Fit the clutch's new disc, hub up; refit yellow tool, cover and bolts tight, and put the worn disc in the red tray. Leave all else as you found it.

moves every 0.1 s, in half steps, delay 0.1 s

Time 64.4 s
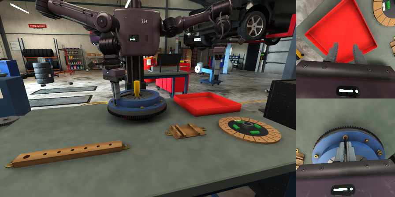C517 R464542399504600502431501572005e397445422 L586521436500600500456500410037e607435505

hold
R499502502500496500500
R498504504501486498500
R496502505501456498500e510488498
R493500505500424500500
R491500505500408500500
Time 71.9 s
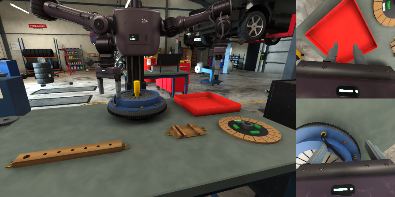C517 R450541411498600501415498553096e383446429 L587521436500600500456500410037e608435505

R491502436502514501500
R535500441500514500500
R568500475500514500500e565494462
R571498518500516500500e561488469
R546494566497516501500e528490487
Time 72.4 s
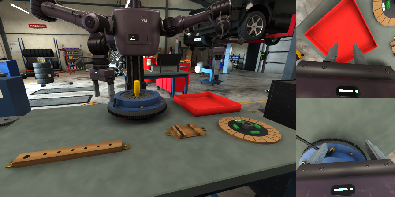C517 R455542400499600502424498564096e393445423 L586521436500600501456500410037e607435504

R507492583498514499500
R465496568501514498500
R441502530501516498500
R438502481500516500500
R461502448502514501500
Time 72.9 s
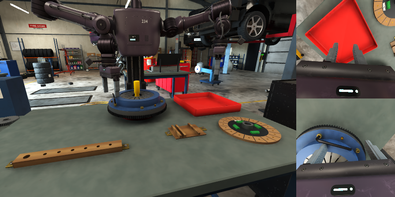C517 R453541414499600501433498574096e386445427 L586521436500600500456500410037e608435505

R504502436502514501500
R546498451500516500500
R576496485497516501500e569488462
R575496525498514499500e570478469
R546494553500514500500
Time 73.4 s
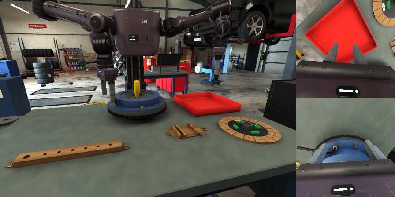C517 R459541403499600502446498584096e396443422 L586521436500600500456500410037e607435505

R519494544500512500460
R505498498498506499460
R503500457497502496460
R504500444
R503500457498500499500
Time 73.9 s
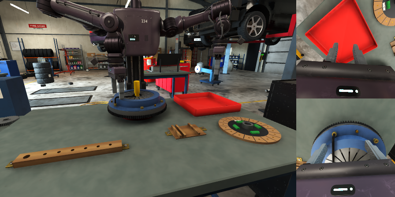C517 R464541405500600501452499588096e398443421 L586521436500600500456500410037e607435505

R502500481498500499460
R498498499498500499460
R496496503498500499460
R496498503500500500460
hold
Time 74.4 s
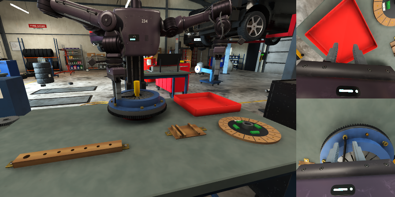C517 R465541399500600500452500588026e400444421 L586521436500600500456500410037e608435505

hold
hold
hold
R496500505501454498500e504490500
R492498507504410495500
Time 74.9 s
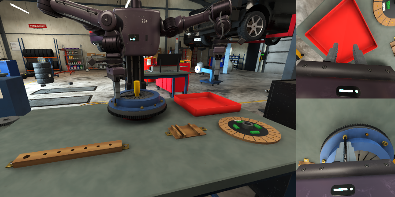C517 R465541399500600501448500585005e400443421 L586521436500600500456500410037e608435505

R490498506506398496500
R490498506503396499500e516478499
R489498504500396500500
R489498504500404500500
R494496504501440498500
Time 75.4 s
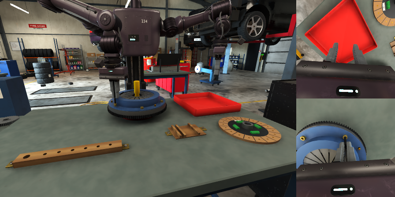C517 R463540400499600504400499504005e401437421 L586521436500600500456500410037e608435505

R496494503
R497492501500496500500
R497490501
R499490502
R504488497
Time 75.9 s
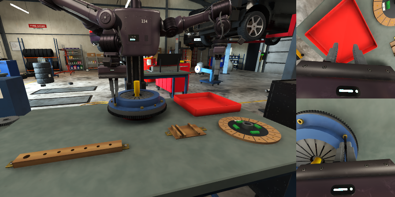C517 R462539400498600504401499486005e401436422 L586521436500600500456500410037e608435505

R527478471500498500500
R557470445500494500500
R581478450500490500500
R592492469500490500500e601500484
R596498495498492499500e597502491
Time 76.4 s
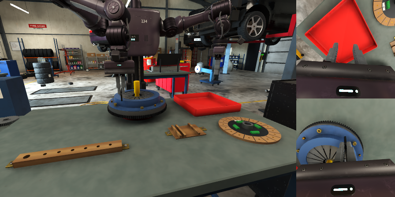C517 R476534390498600505402499481005e419434418 L586521436500600500456500410037e607435505

R588496515498492499500
R551498518
R513498506
hold
hold
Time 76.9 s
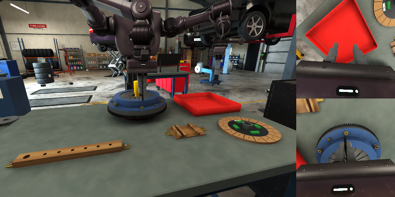C517 R492534392498600504403499476005e430435418 L587521436500600500456500410037e608435505

hold
hold
R497516501518500504500
R496532500536500508500
R498530499530500508500
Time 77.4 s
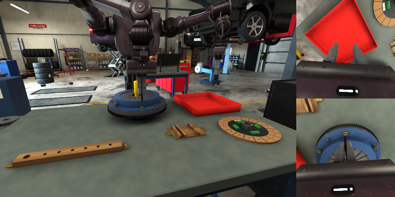C517 R491536391496599514403499476005e437439417 L586521436500600500456500410037e608435505

R499520497514500502500
R497508501504500500500
R496502503
R496502498
R498504495498498499500
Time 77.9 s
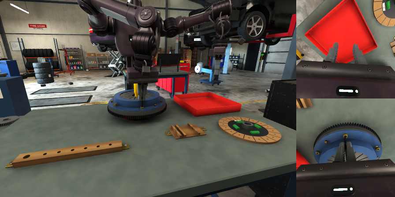C517 R492540390493597524403499476005e442442418 L586521436500600500456500410037e608435505

R498504499488496497500
R496502503476494495500
R495502506472502493500
R496502509475510492500
R497500507485506495500
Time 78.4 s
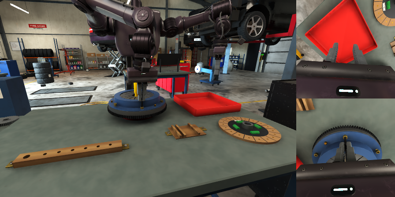C517 R492541391496599510403498475005e435440417 L587521436500600500456500410037e607435505

R497498505496498498500
R497498505500496500500
hold
hold
hold
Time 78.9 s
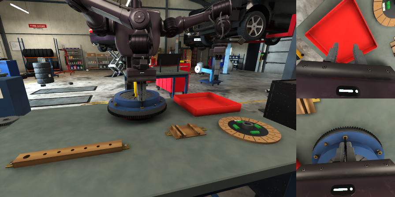C517 R492541391498600503403499476005e430440417 L587521436500600500456500410037e608435505

R496500503503496499500
R496502503502486501500
R495502502500456500500
R493502501500424500500
R491500500500408500500
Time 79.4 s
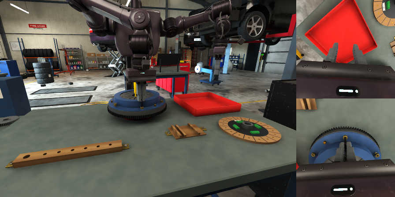C517 R491542391498600503411499454005e432437417 L587521436500600500456500410037e608435505

R490500497502402501500
R491500496502400501500e515486505
R493500497500406500540e509502500
R495500497500442500540e499510497
R496500500500482500540
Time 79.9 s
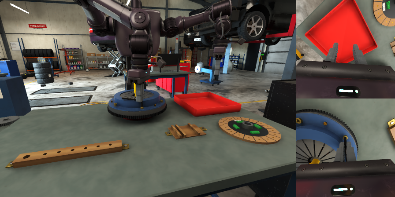C517 R490542390496600500475499403005e433434418 L587521436500600500456500410037e607435505

R496500503500498500540
R496500503500500500540
R497498501500500500540
R497498501500502500540
R497498501500502500540
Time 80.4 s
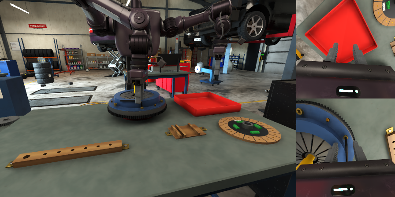C517 R490542390496600500483499401045e433435418 L586521436500600500456500410037e608435505

R497498501500500500540
R499498502500500500539
hold
hold
hold
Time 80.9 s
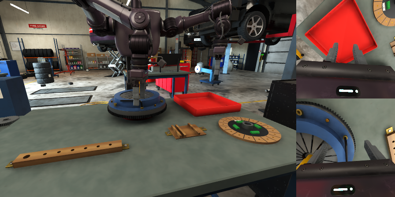C517 R490542389496600500482499402097e433435418 L586521436500600500456500410037e608435505

R473498469497500496500
R452496437495500493500e462510495
R454496434496506494500e472522493
R470500446499512497500e494524495
R502500450500516500500
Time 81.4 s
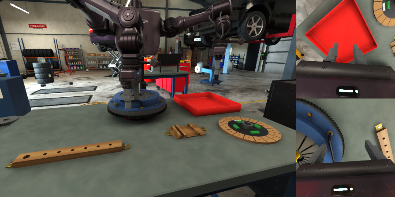C517 R482541378500600498479498402097e427438417 L586521436500600500456500410037e608435505

R531500453501516503500
R560504480507514508500
R573510515515514514500
R553510538517510515500
R523508544516502512500
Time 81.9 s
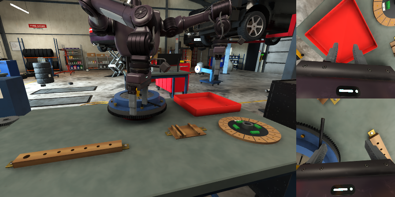C517 R493543371493600506467503406096e448445419 L586521436500600500456500410037e608435505

R498504537510500507500
R490498526
R483494521
R486492520
R491492514
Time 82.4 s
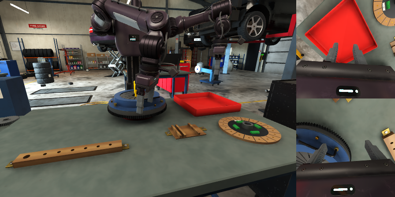C517 R495544380488598513465508407096e454447421 L586521436500600500456500410037e607435505

R497496507
hold
hold
hold
hold
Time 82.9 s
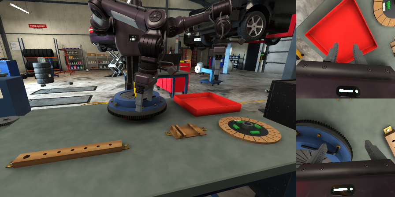C517 R495543381488598513465508407097e452446420 L587521436500600500456500410037e608435505

hold
R494498504
hold
hold
hold
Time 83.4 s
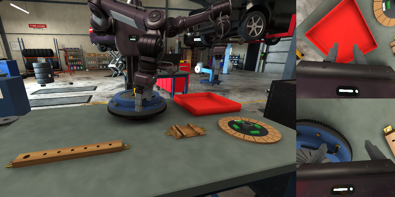C517 R494543381488598513465508407097e452445420 L587521436500600500456500410037e608435505

R478496514489516495500
R464492525477532487500
R456486528473536483500
R441490516481530489500
R428494497494522495500
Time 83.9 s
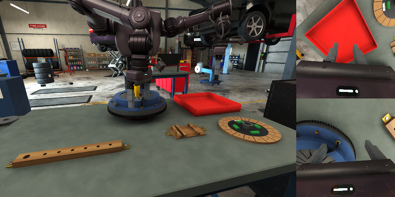C517 R487541385498600499446498416097e425441416 L586521436500600500456500410037e608435505

R440500472501516498500
R465502448502514501500
R502502445501514503500
R539500456500514500500
R557498487498514499500
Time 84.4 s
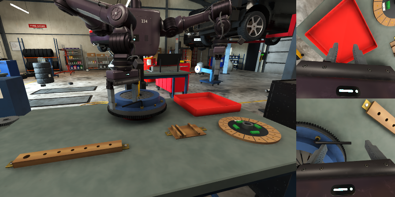C517 R478542375498600499434498425097e422443416 L586521436500600500456500410037e608435505

R557498525498516499500
R538498547500516500500
R514498555500514500500
R498496546500510500500
R495494533
